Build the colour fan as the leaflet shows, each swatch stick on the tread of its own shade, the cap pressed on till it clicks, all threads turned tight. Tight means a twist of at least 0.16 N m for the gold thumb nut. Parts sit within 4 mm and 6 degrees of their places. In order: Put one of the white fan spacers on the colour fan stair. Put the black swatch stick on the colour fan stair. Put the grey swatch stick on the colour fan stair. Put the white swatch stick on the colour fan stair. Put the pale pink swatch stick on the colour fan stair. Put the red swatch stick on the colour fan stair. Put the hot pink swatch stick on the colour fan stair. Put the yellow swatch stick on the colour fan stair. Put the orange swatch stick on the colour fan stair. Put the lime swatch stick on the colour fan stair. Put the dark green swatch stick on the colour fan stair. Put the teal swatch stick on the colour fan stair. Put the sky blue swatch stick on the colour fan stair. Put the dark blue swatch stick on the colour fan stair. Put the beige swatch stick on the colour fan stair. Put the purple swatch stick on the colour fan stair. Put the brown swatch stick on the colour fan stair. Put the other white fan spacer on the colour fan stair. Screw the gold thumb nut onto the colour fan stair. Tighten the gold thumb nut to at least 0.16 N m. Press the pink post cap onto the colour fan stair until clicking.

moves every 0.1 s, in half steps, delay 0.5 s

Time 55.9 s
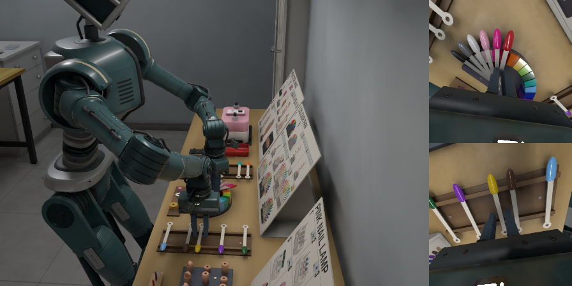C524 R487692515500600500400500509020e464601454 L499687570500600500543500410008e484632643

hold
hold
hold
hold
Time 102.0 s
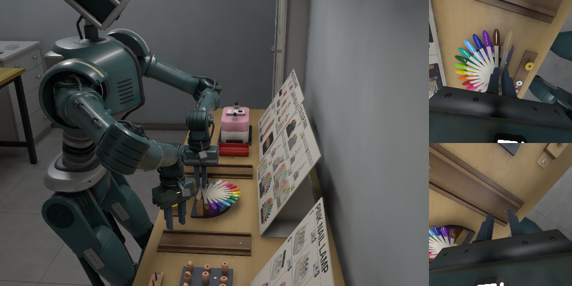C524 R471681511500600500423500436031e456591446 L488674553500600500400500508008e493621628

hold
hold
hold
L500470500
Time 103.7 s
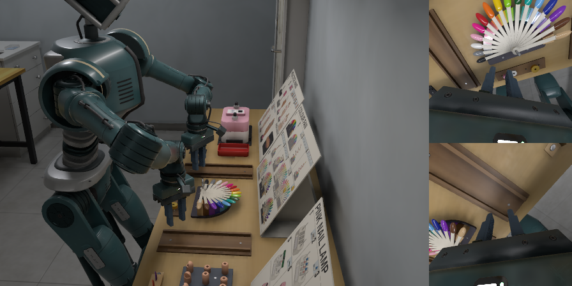C524 R470681517500600500424500436031e461593450 L486669577500600500438500421023e486626651

R494510613 L491520584500400500500e429480570
R493512606 L492520581500404500500e431472565
R496518586 L493518568500420500500e445472550
R498520559 L495512552500440500500
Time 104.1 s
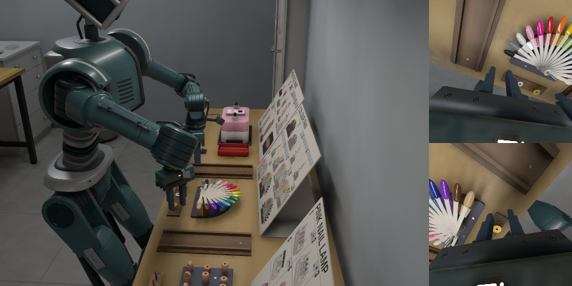C524 R469684543500600500424500436031e478601470 L484674598500600500518500402023e473628669

R499514530 L498506527502466499500
R499504509 L499502509
hold
L500500500500500500500
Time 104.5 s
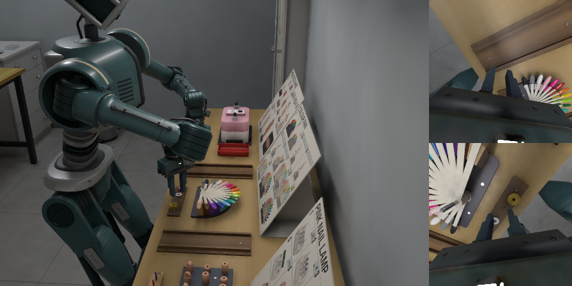C524 R468686564500600499424500435031e486609494 L482678614500600500575500433023e458624685

R500500500
R500502500
R502514499
R503526501
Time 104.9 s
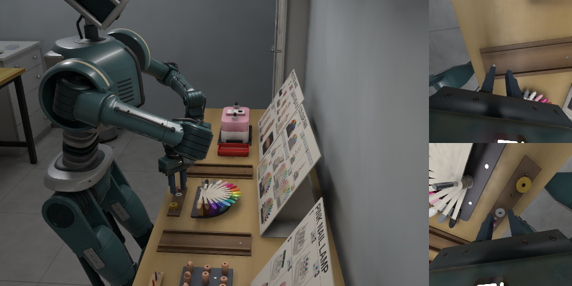C524 R467689572500600500424500435031e487612503 L481679621500600500591500458023e452620690

R503522501
R500510500
hold
hold
R500500500500502500469
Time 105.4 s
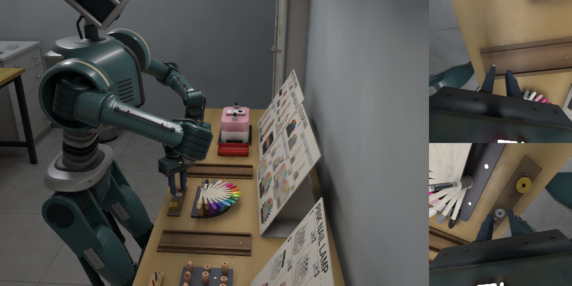C524 R467690572500600500424500435031e486613503 L481679621500600500591500458023e452620690

hold
hold
hold
hold
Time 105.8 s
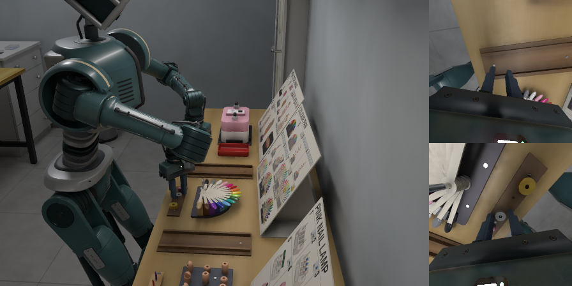C524 R468693572500600500424500435031e486614503 L481679621500600500591500458023e452620690

hold
hold
hold
R500492500
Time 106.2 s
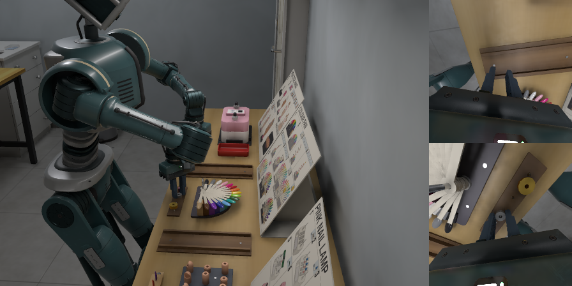C524 R468693572500600500423500436021e486614503 L481679621500600500591500458023e452620690

R500480500
R504462498
R511446495
R531428485
R553418476
R568422470
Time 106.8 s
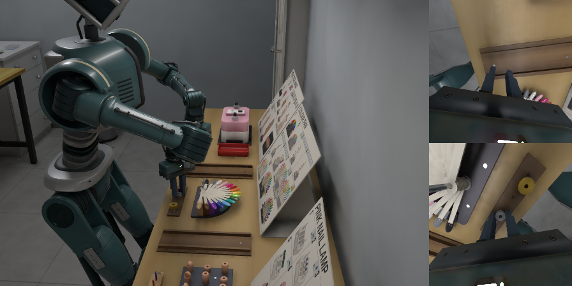C524 R468692572500600500423500436021e486614503 L481679621500600500591500458023e452620690

R573438466
R567472468
R555504476
R532512487500500500500
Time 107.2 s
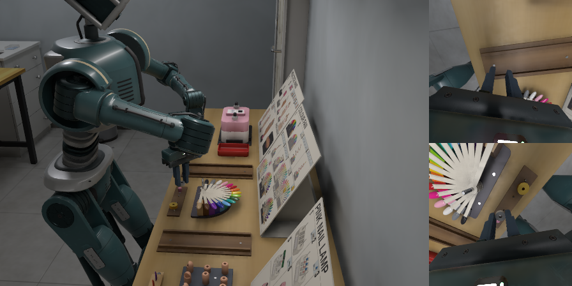C524 R473679570501600500423500436021e488607500 L481679621500600500591500458023e452620690

hold
R500500500
hold
R499500503
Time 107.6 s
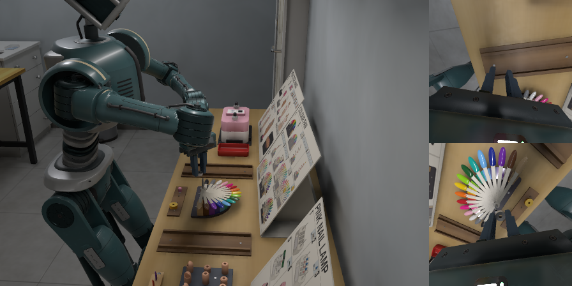C524 R487669563500600500423500436021e488597490 L481679621500600500591500458023e452620690

R494504511
R490510517
R493510514
R498506505
R500508500
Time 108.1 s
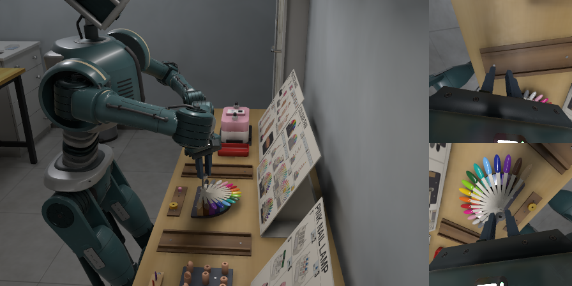C524 R490670562500600500423500436021e487598489 L481679621500600500591500458023e452620690

R500516500
R500536500
R500552500
R500538500
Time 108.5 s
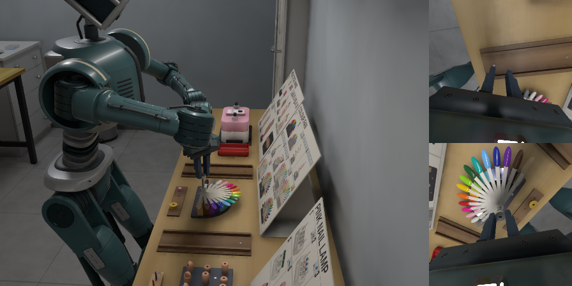C524 R488671565500600500423500436021e488599492 L481679621500600500591500458023e452620690

R500516500500498500510
hold
R500502500
hold
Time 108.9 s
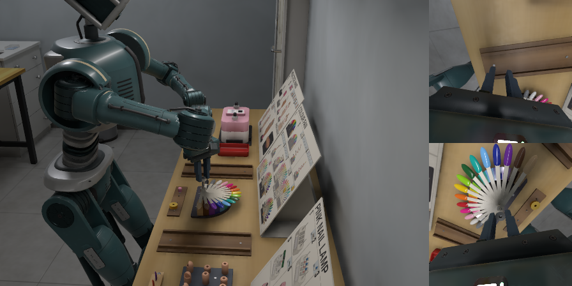C524 R488676565500600500423500436021e488601492 L481679621500600500591500458023e452620690

hold
hold
R500470500
R497442499500494500504
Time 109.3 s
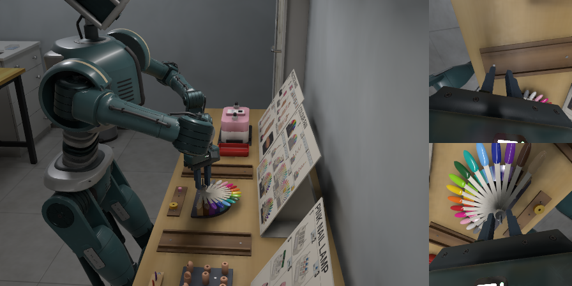C524 R488681565500600500424500435030e487604493 L481679621500600500591500458023e452620690

R484440493500464500500
R471458488500432500500
R464482485498414501500
R461506483498406501500e501480491
R463526483500404500500
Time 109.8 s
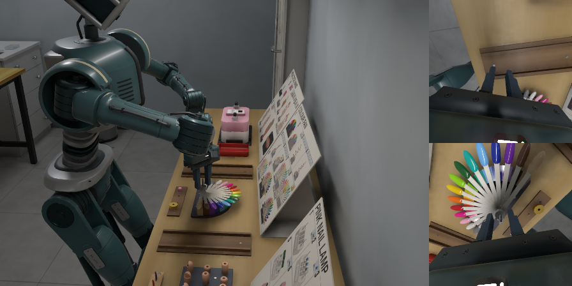C524 R488679565500600500424500436031e487603493 L481679621500600500591500458023e452620690

R462538481500402500500
R458544482498402501500
R459544484498402501500
R461546483498402501500
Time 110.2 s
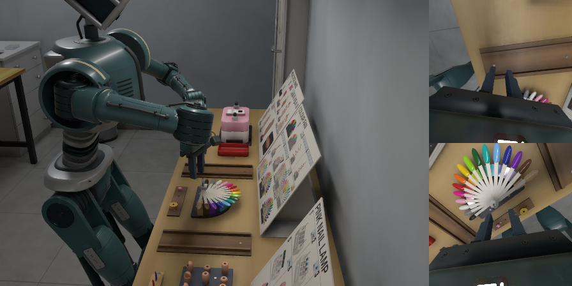C524 R483669562500600500458500409035e488596490 L481679621500600500591500458023e452620690

R463544483498406501500
R468536485500422500500
R476526488500442500500
R487514494500468500500
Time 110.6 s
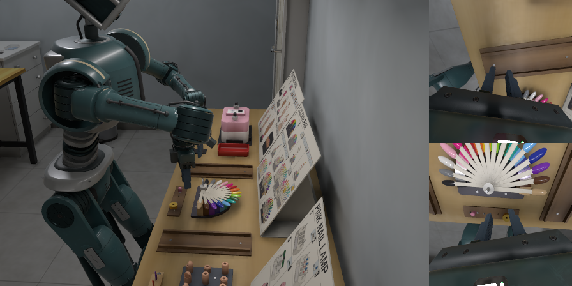C524 R474677558500600500530500405035e488596489 L481679621500600500591500458023e452620690

hold
R500500500500498500500
hold
hold
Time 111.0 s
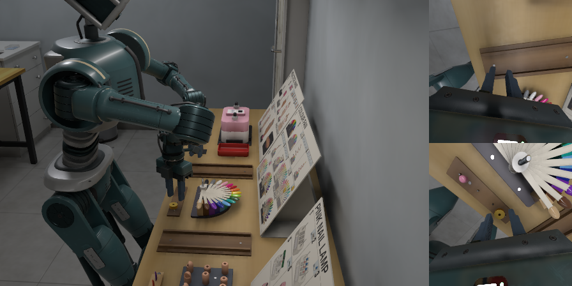C524 R466686555500600500584500445035e488597491 L481679621500600500591500458023e452620690

R500506500500492500500
R500512500500486500500
R500520500500490500500
R500526500
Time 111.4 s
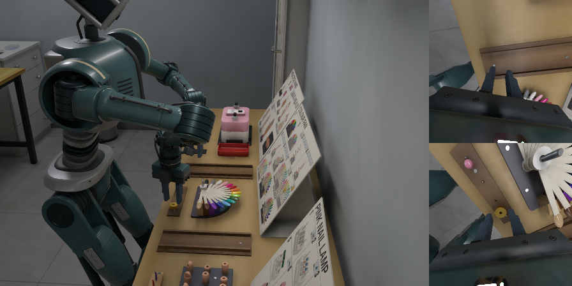C524 R465688554500600500591500458035e488597492 L481679621500600500591500458023e452620690

R500520500
R500510500
hold
hold
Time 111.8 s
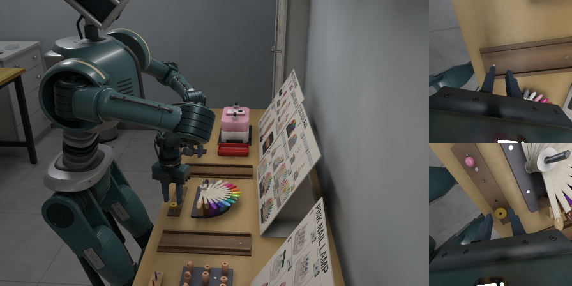C524 R465688554500600500592500462035e488597493 L481679621500600500591500458023e452620690

R500500500500500500465
hold
hold
hold
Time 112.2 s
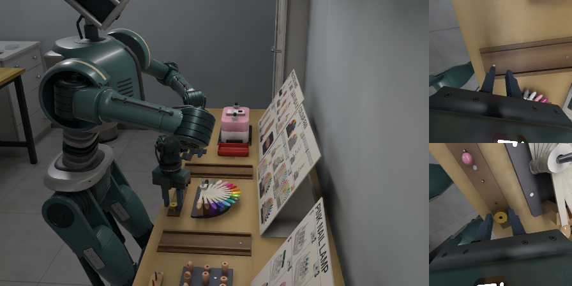C524 R465693554500600500594500465035e488600494 L481679621500600500591500458023e452620690

hold
hold
R500492500
R500480500
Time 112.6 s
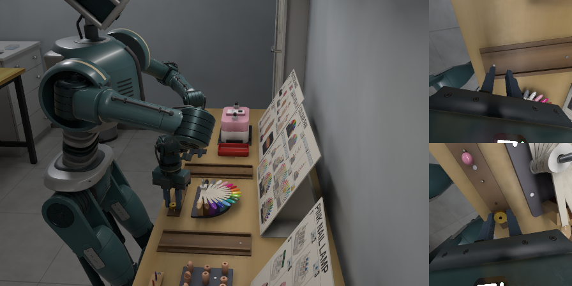C524 R465693554500600500594500465026e488600494 L481679621500600500591500458023e452620690

R505458502
R514436507
R538422519500506500500
R566416534500512500500
R582424542498514501500
R585440545500514500500
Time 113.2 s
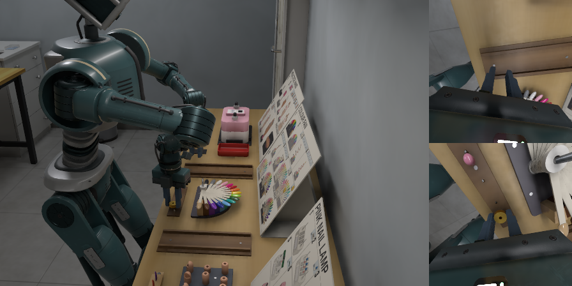C524 R465691554500600500594500465025e488598493 L481679621500600500591500458023e452620690

R576476538500512500500
R560510530500508500500
R533516517
R511506506502502499500
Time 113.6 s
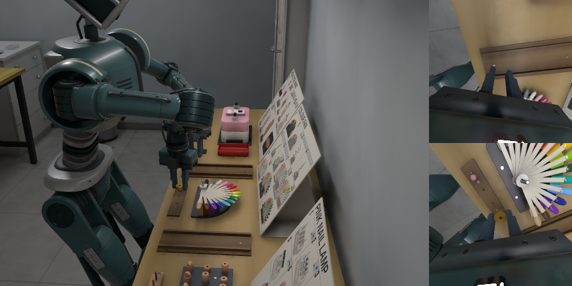C524 R473675558500600500592500460025e489587493 L481679621500600500591500458023e452620690

hold
hold
R491506489e498496496
R485512480
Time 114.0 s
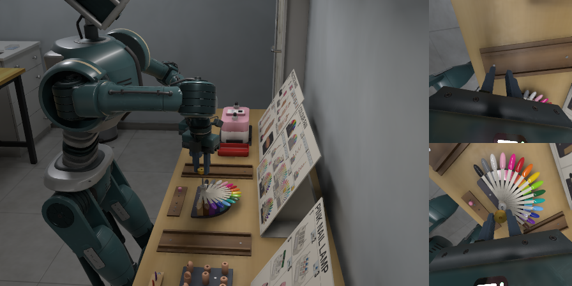C524 R489669566499600499588500453025e490584498 L481679621500600500591500458023e452620690

R489510483
R495506493
R500510500
R501512502
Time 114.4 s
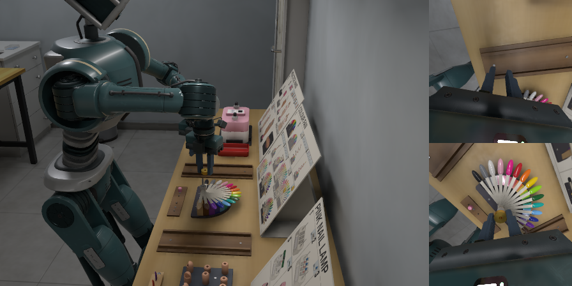C524 R491670567500600500588500452025e490585498 L481679621500600500591500458023e452620690

R500508500
hold
hold
hold
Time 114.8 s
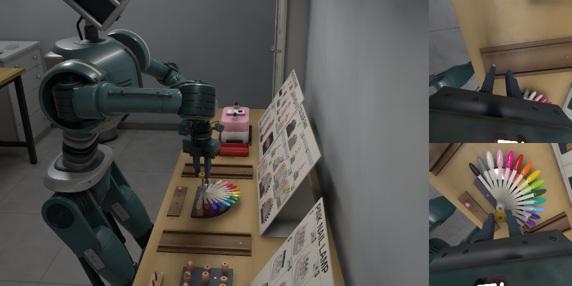C524 R488672564500600500588500452025e490585496 L481679621500600500591500458023e452621690

R500508500
R500516500
R500518500
R500516500
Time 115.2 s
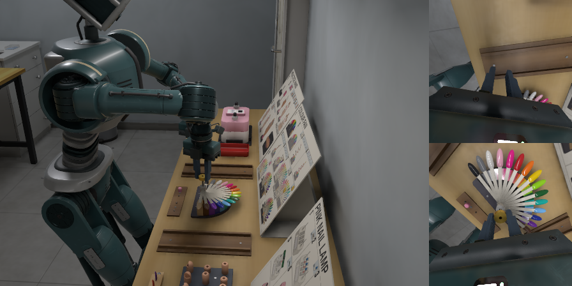C524 R488674564500600500588500452025e490586497 L481679621500600500591500458023e452621690

R500512500
R500506500
R500502500
hold
hold
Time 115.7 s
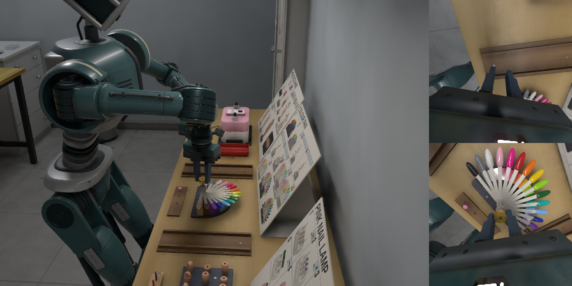C524 R488676564500600500588500452025e490588497 L481679621500600500591500458023e452621690

R500502500500550500500
R500502500500600500500
R500502500500618500500
R500502500502618499500
R500502500502620499500
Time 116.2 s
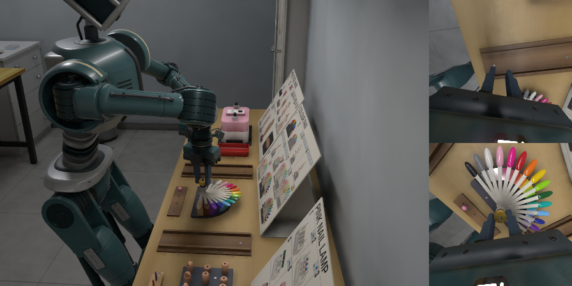C524 R488678564500600500588500452025e490589497 L481679621500600500591500458023e452621690

R500502500502620499500
R500502500502620499500e497512493
R500502500502620499500
R500502500503620501500
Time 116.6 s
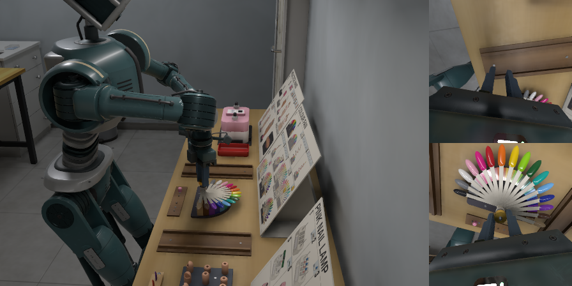C524 R488678564500600500536500407025e490591497 L481679621500600500591500458023e452621690

R500502500502620499500
R500502500502618499500
R500502500502618499500
R500502500502618499500
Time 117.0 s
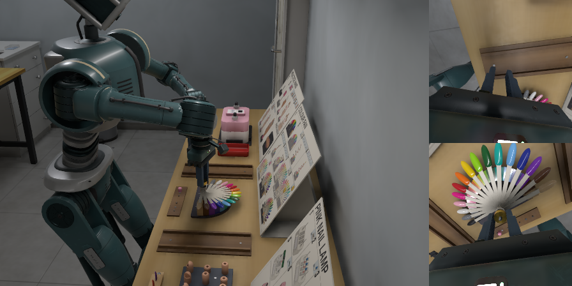C524 R488678564500600500460500408025e489594495 L481679621500600500591500458023e452621690

R500502500502620499500
R500504500502620499500e494522496
R500504500502620499500
R500504500502618499500
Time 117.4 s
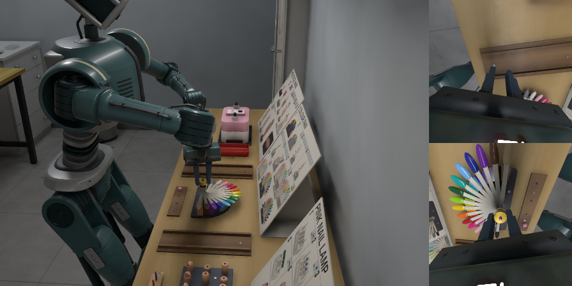C524 R488678564500600500401500485025e488599493 L481679621500600500591500458023e452620690

R500504500500618500500
R500504500500618500500
R500504500500620500500
R500504500500620500500
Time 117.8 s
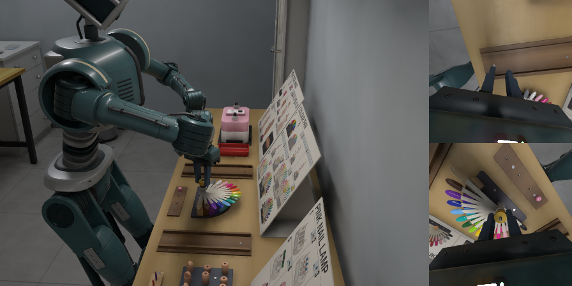C524 R488678565500600500427500568025e487604492 L481679621500600500591500458023e452620690

R500504500502618499500
R500504500502618499500e487528499
R500504500500612500510
R500504500500570500500
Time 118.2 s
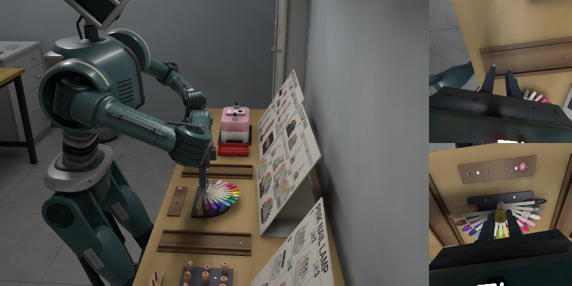C524 R488678565500600500507500600025e485610491 L481679621500600500591500458023e452621690

R500502500500524500500
hold
hold
hold
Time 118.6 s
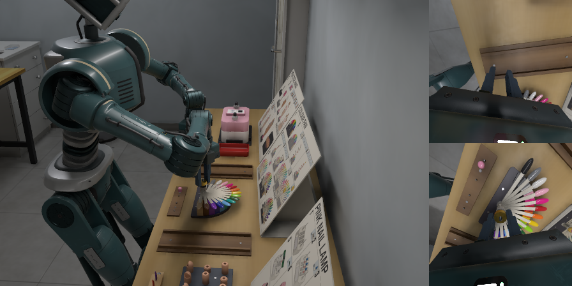C524 R488678565500600500582500557026e482616490 L481679621500600500591500458023e452620690

R500498500500454500500
R500496500500406500500
R500496500500390500500
R500500500500390500500
R500500500500388500500
